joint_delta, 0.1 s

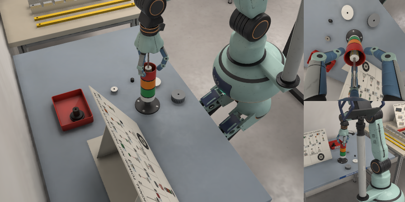R joints -7 5 102 -1 61 -91, 424 54 980, 1 1 -100, -14 99 1, 56, tips 0 -35 147, 31 18 147, -32 19 147. Torso joints 166. Base. Camera 769 804 1712, -29 -61 -74, -91 41 2

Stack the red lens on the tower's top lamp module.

R496480497499522503511t500494500i505502500m495502500 B500500500
